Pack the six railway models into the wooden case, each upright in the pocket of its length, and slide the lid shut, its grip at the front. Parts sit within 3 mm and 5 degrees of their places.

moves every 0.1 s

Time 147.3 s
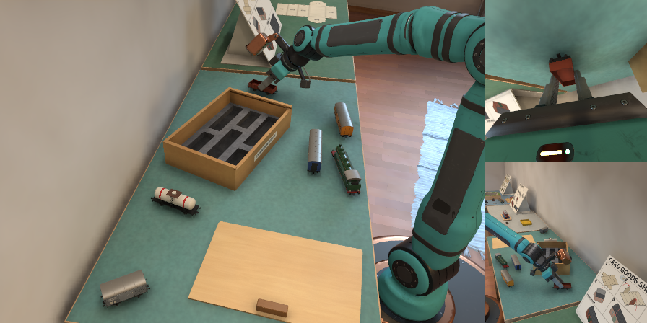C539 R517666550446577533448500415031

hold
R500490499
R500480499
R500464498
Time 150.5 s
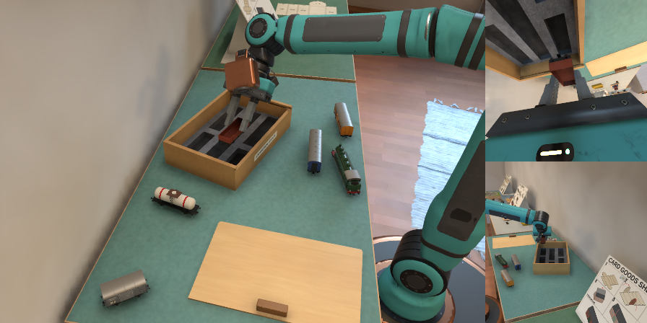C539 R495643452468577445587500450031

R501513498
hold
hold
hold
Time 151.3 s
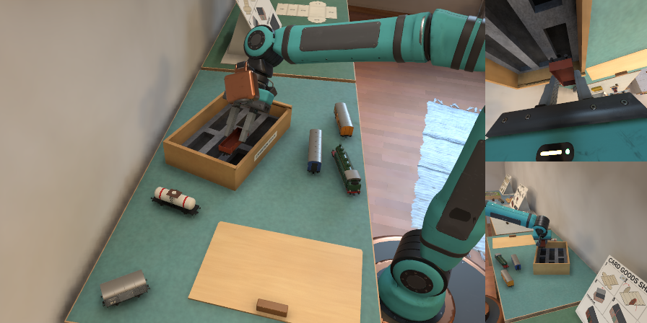C539 R495650451469577445587500450031

R501535500
R501531500
R501526499
R501520500
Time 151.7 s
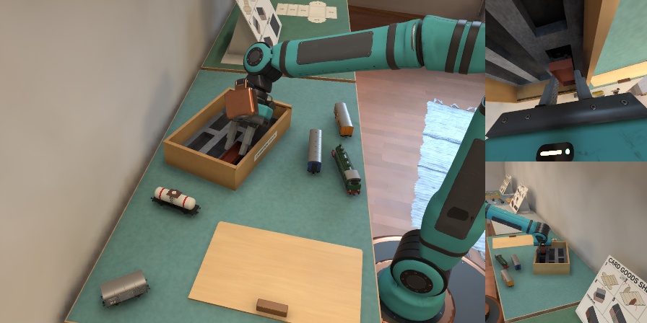C539 R495660451469577445587500451031

R501516499500501500500
R501510500
hold
hold
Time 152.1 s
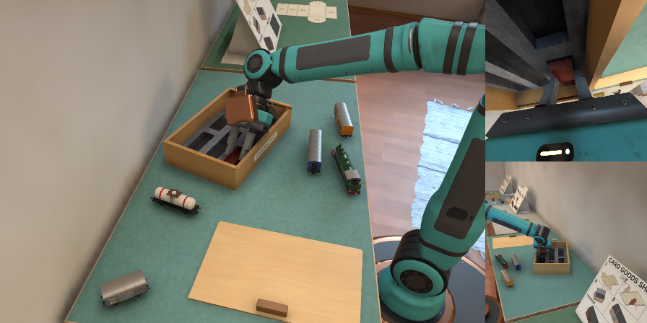C539 R495663452468577445586500450031

hold
hold
hold
hold
R501500499500500500510
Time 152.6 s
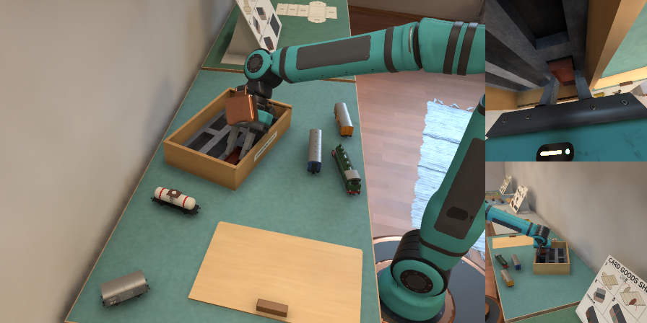C539 R495663452468577445586500450031

R501500499500500500505
hold
hold
R501495499
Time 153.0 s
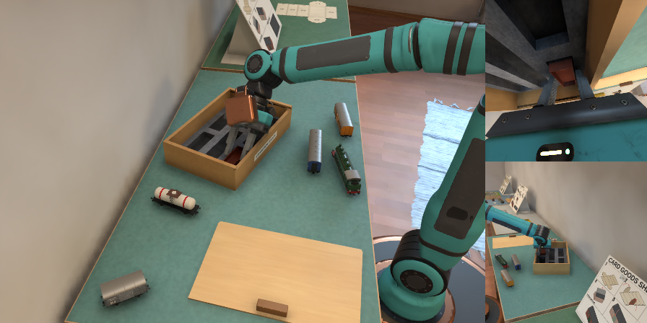C539 R495663452468577445586500450036

R501487499
R501474499
R500461500
R499450496
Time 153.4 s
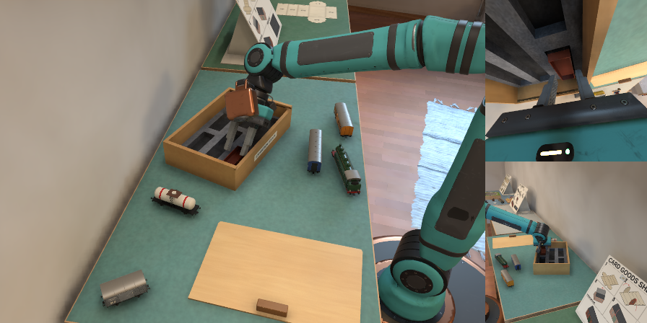C539 R495657451468577445586500450036

R496443488500502501500
R490448473500505501500
R483463457500508501500
R478481444500510500522
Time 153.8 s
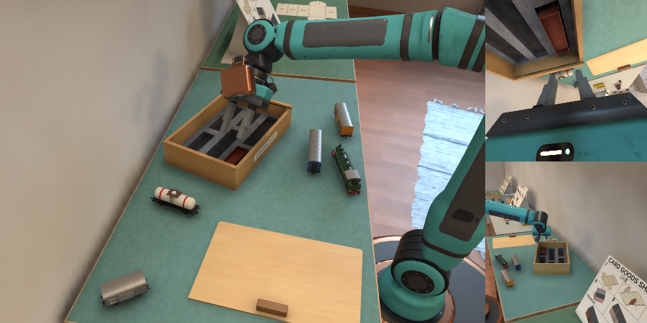C539 R492642445466577446584500446036

R475494436500512500500
R475502433499513501500
R474505432499513501500
R474506432499513501500
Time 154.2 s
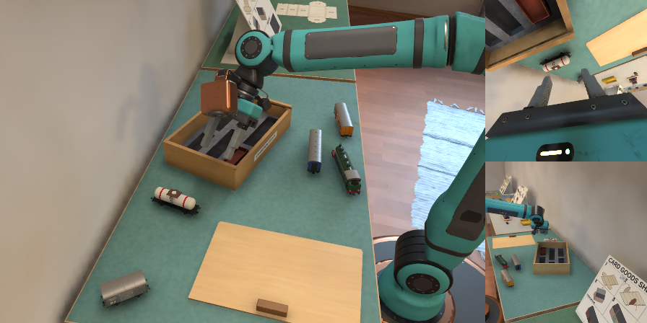C539 R483641425459577452576500436058

R474506433499513501500
R474507433499513501500
R474507433499513501500
R474507432499513501500
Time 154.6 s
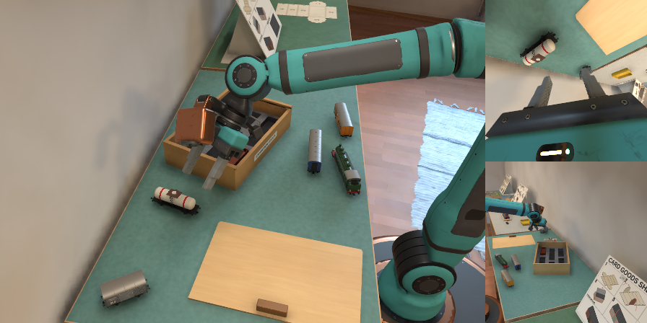C539 R474643404453577458567500425058

R474506432500513501500
R474506432500513502500
R474507433500513502500
R474509434499512501500
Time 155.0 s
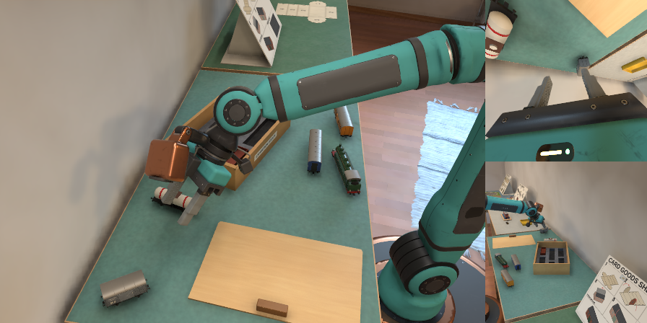C539 R465646383447577465555500416058

R472512436499511501500
R472516443499509501500
R473521455499507501500
R478521468499505501500
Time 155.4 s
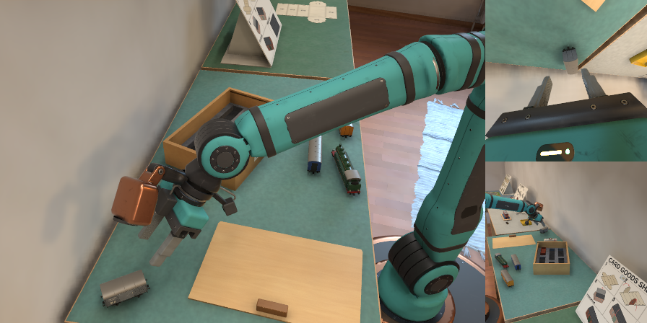C539 R456650365443577471545500411058

R483518481
R489512490
hold
hold
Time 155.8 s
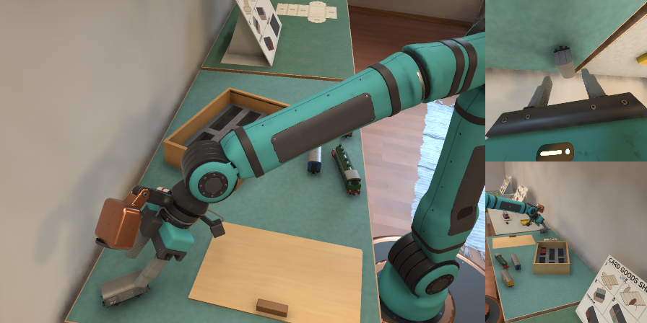C539 R451656360442576472543500410058

hold
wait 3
R501498502
hold
hold
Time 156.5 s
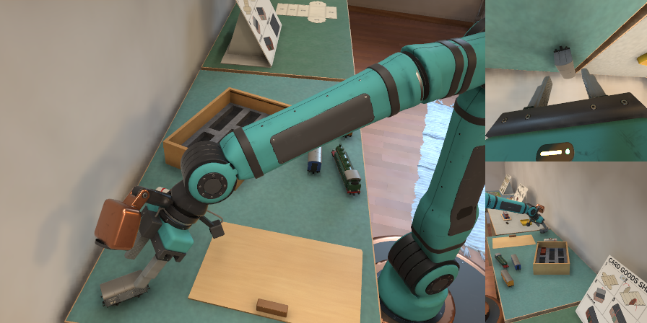C539 R451656360442576472543500410058

hold
hold
R497506499
R492513497
R488521494
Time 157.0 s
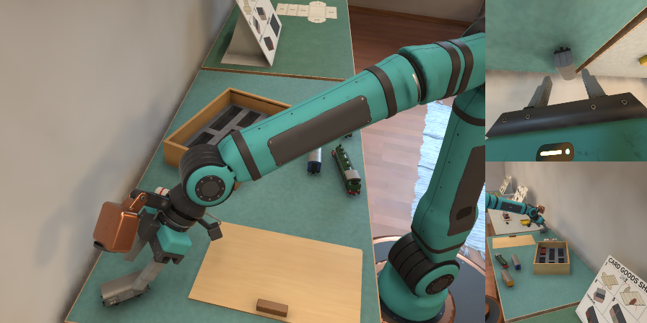C539 R449658360442576472543500410058

R486523493
R488519493
R491515495
R495509497
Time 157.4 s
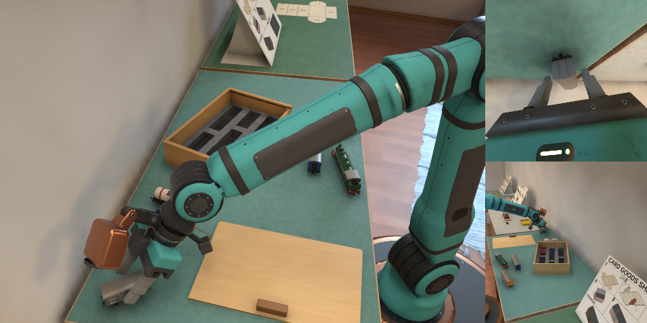C539 R445665358442576472543500410058

hold
hold
R500499501500500500460
R501498501500500500460
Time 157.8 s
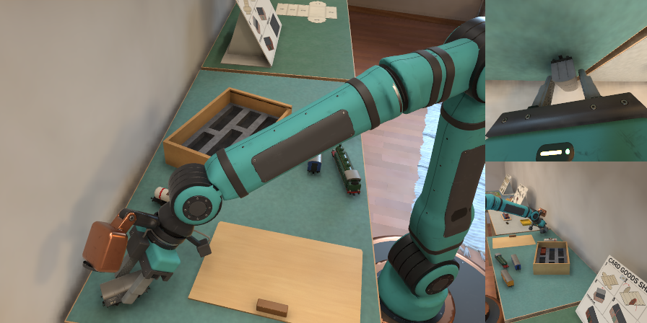C539 R445666357442576472543500410036

R501498501500500500460
R501498501500500500490
R501498500500500500490
R501498500500500500490
hold
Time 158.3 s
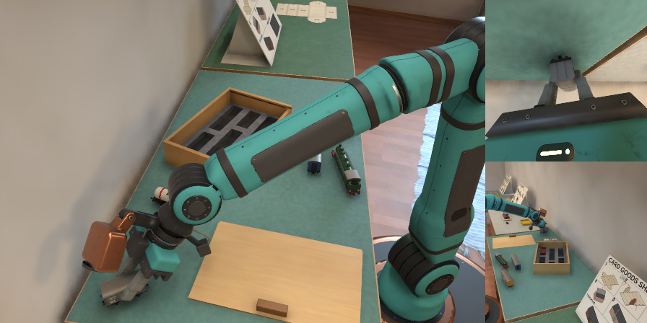C539 R445665357442577472543500410033

R501499501
hold
hold
hold
hold
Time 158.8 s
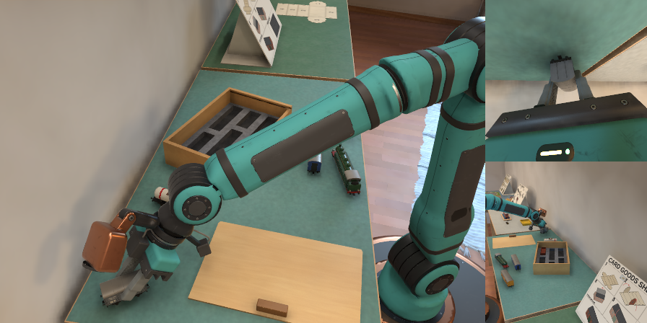C539 R445666357442576472543500410033

hold
R501489501
R501479501
R501462502500501500500
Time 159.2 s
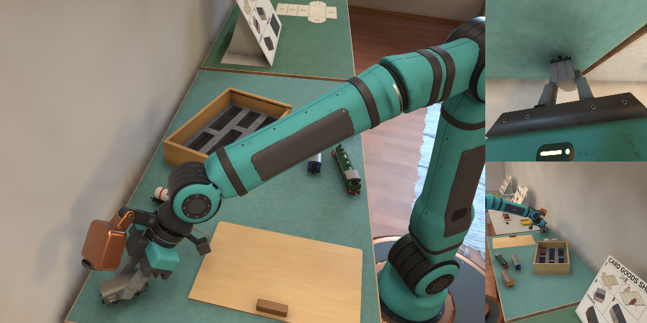C539 R445664357442577472543500410033

R503450506500502500500
R506440516500507500500
R510438527500513501500
R513446539500519501500
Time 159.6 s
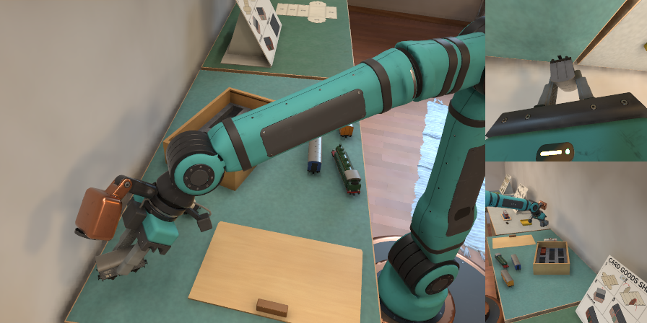C539 R446647361441577476538500407033

R516459547500523501500
R517473552500525500500
R518484554500526500500
R518492554501526500500
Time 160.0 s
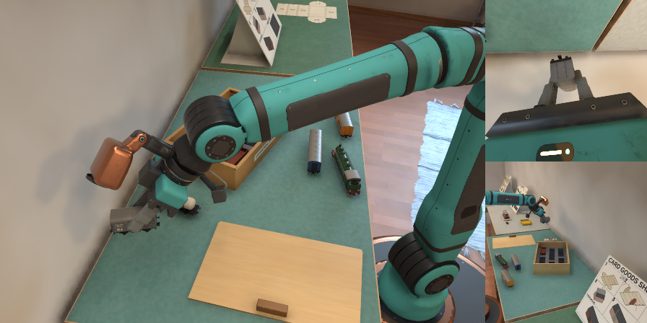C539 R451637376436576491513499401033

R519496554501527500500
R519498554501527500500
R520498555501527500500
R520499555501527500500
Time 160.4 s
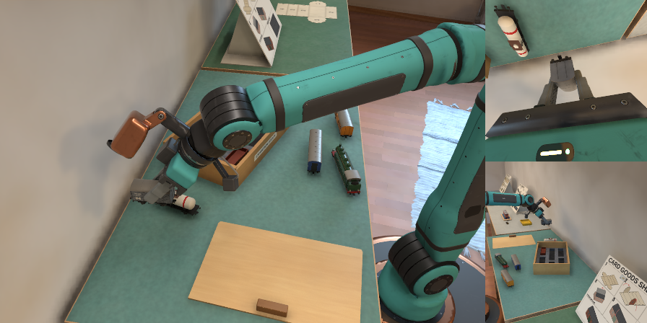C539 R457636393436576509485499401033

R521499555501526500500
R521499554501526500500
R521499554501526500500
R521499554501527500500
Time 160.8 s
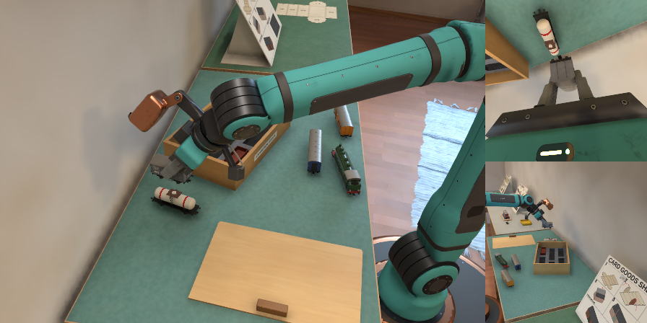C539 R464636409441576527458499409033

R521499554501527500500
R522499554501527500500
R522499553501527499500
R523500553501527499500
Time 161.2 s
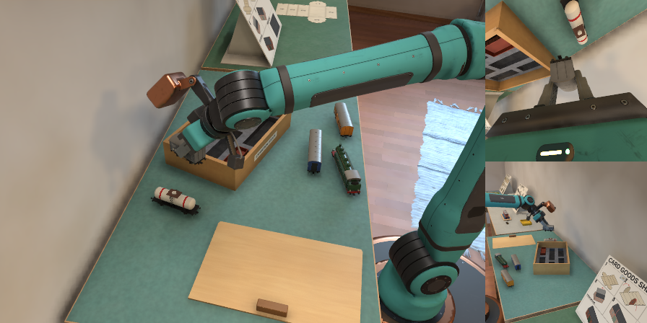C539 R470635426451576543433499425033

R523500553500527499500
R523500553501527500500
R523499552500526500500
R523499552501526499500
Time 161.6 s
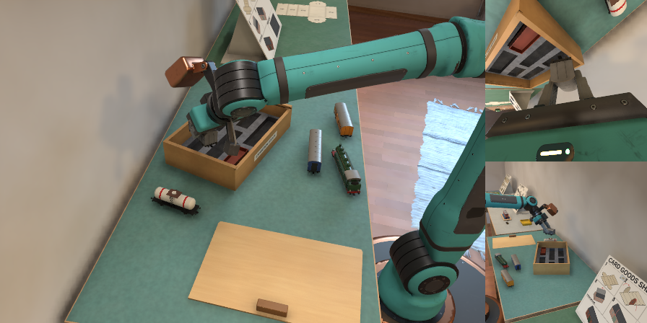C539 R477635443466576555415499448033

R523499551501526499500
R523500551501527499500
R523500551501527499500
R524499551500527500500
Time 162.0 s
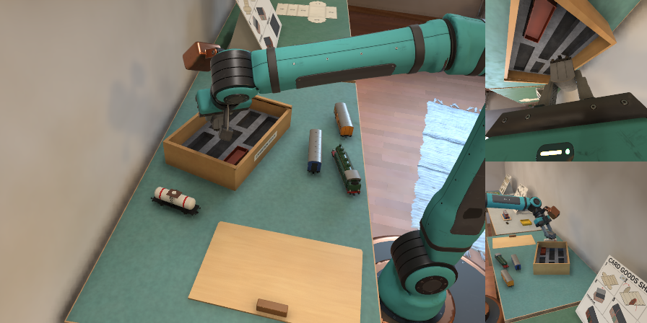C539 R485635459483577562403500474033

R524499550500526500500
R524499550500526500500
R524500549501526499500
R523500549501527499500
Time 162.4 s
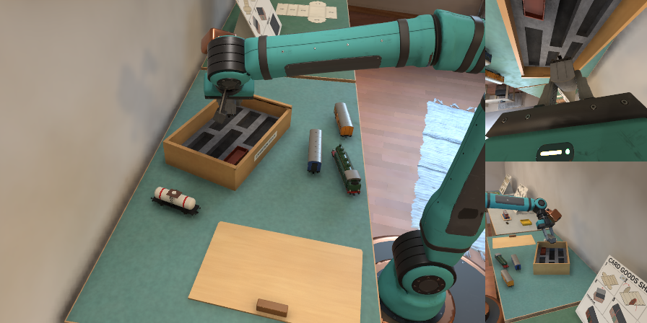C539 R492635474501577564400499502033

R523500549501527499500
R523502549500527499500
R523506548500526499500
R522512545500524499500
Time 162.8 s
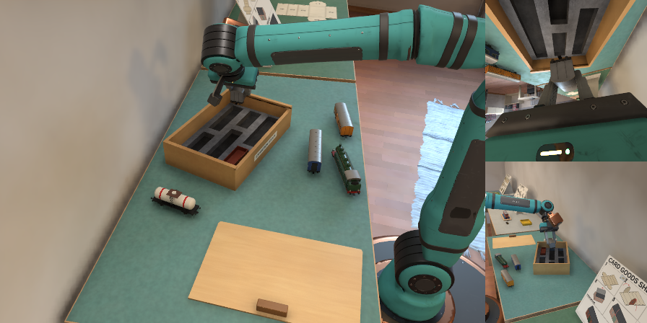C539 R500635489519577561405499531033

R520520540500522499500
R514526527500515499500
R508528515
R503522505
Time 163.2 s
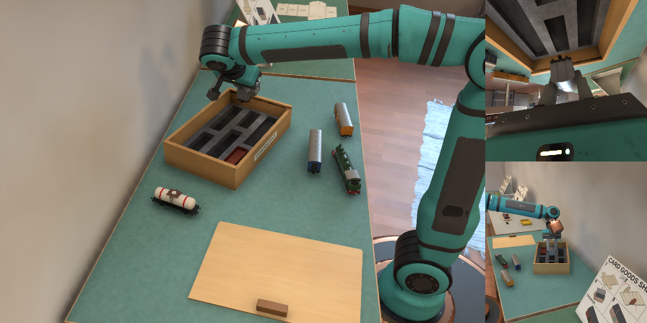C539 R505643500531577556413500549033

R502513501
hold
hold
hold
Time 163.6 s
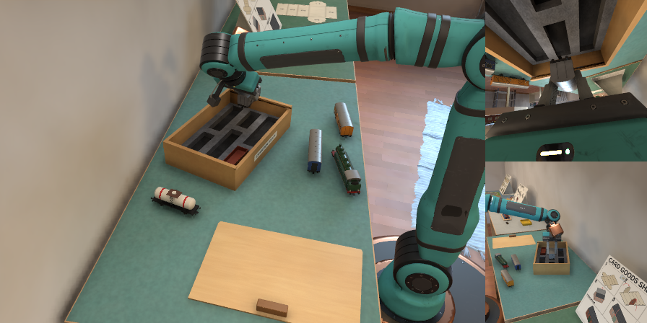C539 R505646500532577556413500549033

hold
hold
hold
R501499498
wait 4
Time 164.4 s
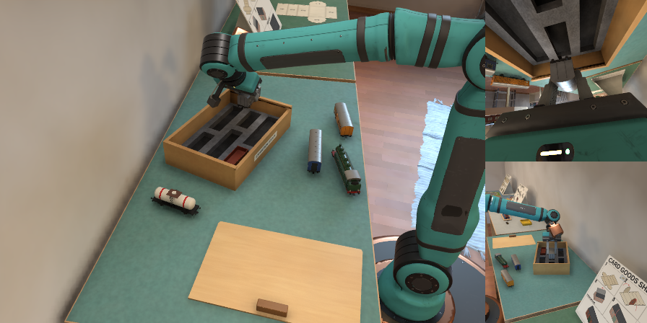C539 R505646500532577556413500549033

R501509499
R501519498501501500500
R501530498
R500534498
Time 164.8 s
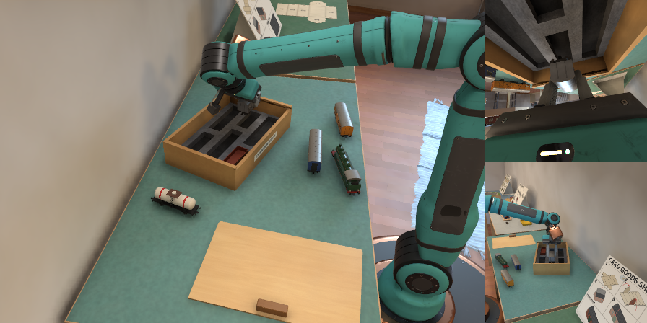C539 R505652499532576556413500550033

R501531499
R501525499
R501520499
R501516499
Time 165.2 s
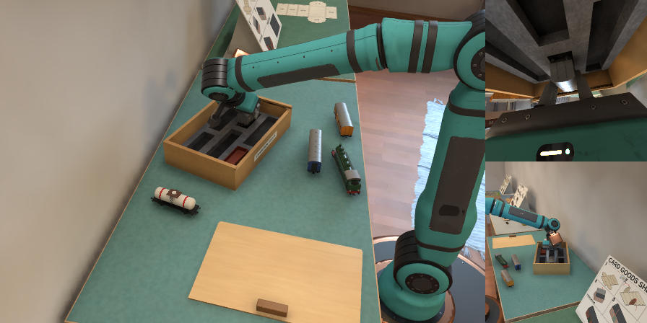C539 R505661499533576556413500550033

hold
R501505499
hold
R501503500500500500500
hold
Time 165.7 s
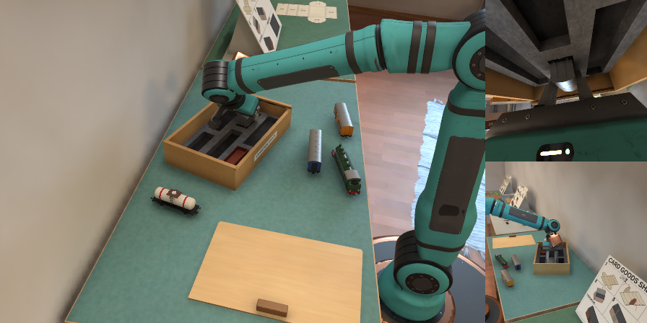C539 R505662499532577556413500550033

hold
R501501500
R501499501
hold
R502499502
R502500501
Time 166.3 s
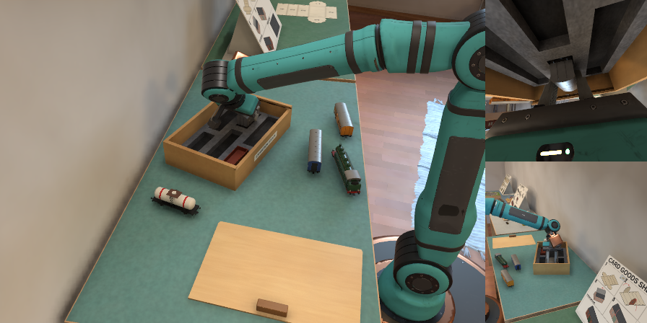C539 R505662499532577556413500550033

R502501501
R501501500
R501501499
hold
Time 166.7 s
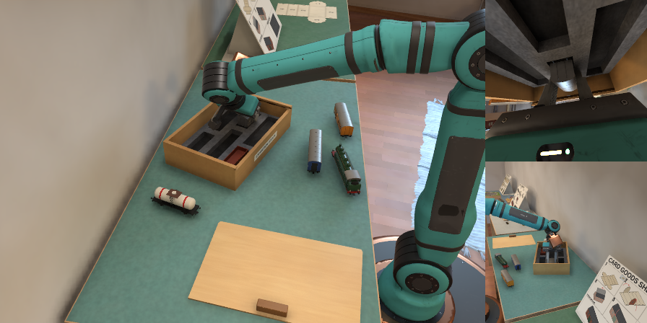C539 R505663500532576556413500550033

hold
hold
hold
hold
R501499500500500500500
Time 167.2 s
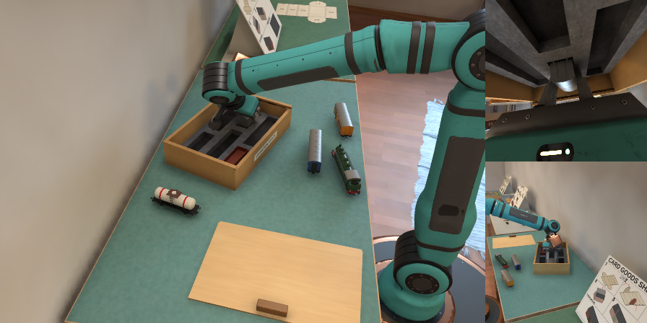C539 R505663500532576556413500550033

hold
hold
hold
R501499499500500500510
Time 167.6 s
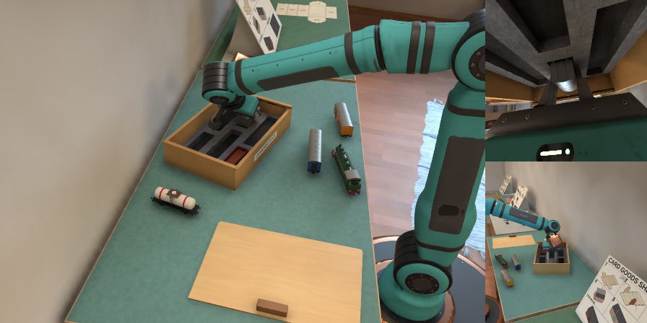C539 R505663500532576556413500550034

R501499499500500500506
hold
hold
R501496500
R501489500
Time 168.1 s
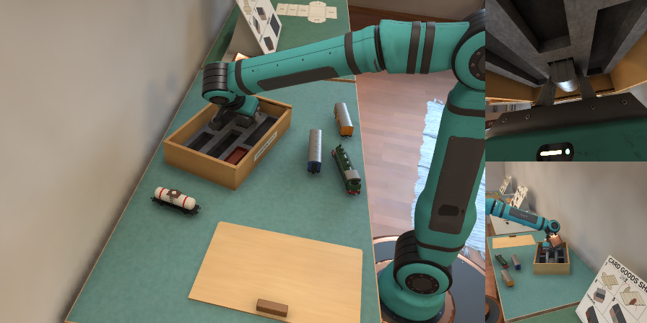C539 R505663500532576556413500550039

R501479500
R501466500
R503455499
R508445499500499501500
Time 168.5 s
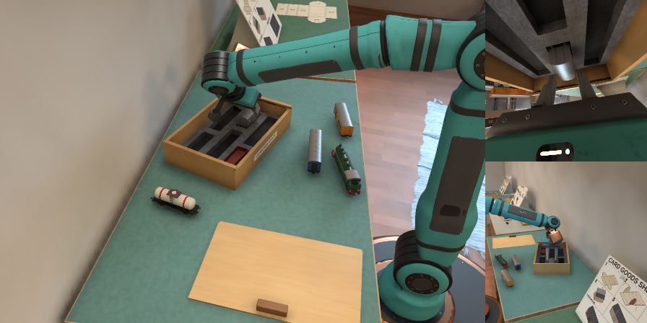C539 R505655500532576556413500550039

R518446497499496501500
R536458495499493501500
R552476493499489501519
R563492491498487500500
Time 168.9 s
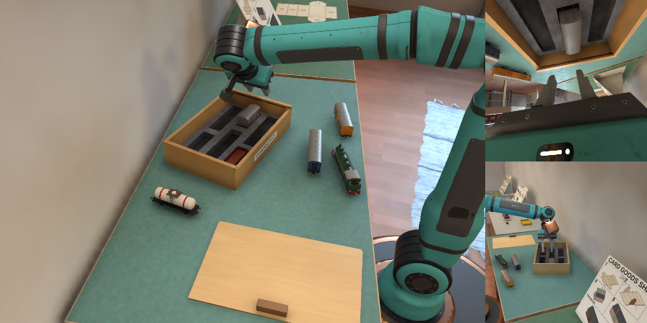C539 R514641498528577557410500544045

R567502490498486500500
R568507490498486500500
R568508490498486501500
R569509489498486501500
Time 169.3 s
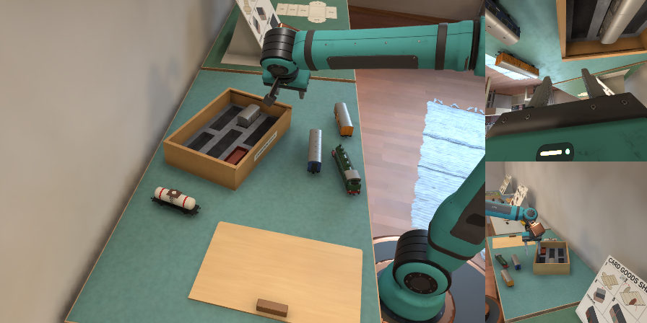C539 R535642495519578559405501530058

R569509489498486501500
R569509489498486501500
R568510491498486500500
R566513494498487500500
